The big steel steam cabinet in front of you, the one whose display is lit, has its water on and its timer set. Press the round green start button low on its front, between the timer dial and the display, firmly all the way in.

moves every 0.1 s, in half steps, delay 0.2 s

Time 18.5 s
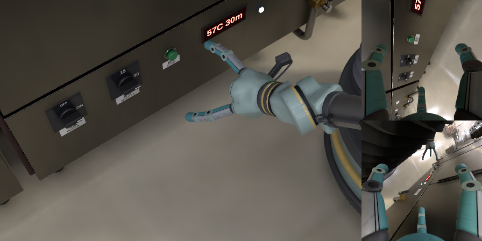C555 R613653495439541433421461547142t500418647i571541647m429541647e711621501 L508700406443554561577562517142t500582646i571459646m429459646e579620335

hold
hold
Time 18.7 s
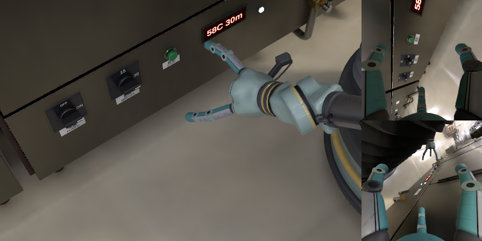C555 R613653495439541433421461547142t500418647i571541647m429541647e711621501 L508700406443554561577562517142t500582646i571459646m429459646e579620335

hold
hold
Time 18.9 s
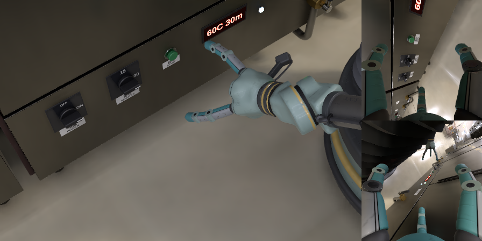C555 R613653495439541433421461547142t500418647i571541647m429541647e711621501 L508700406443554561577562517142t500582646i571459646m429459646e579620335

hold
hold
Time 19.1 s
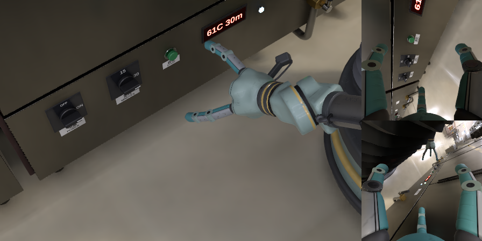C555 R613653495439541433421461547142t500418647i571541647m429541647e711621501 L508700406443554561577562517142t500582646i571459646m429459646e579620335

done
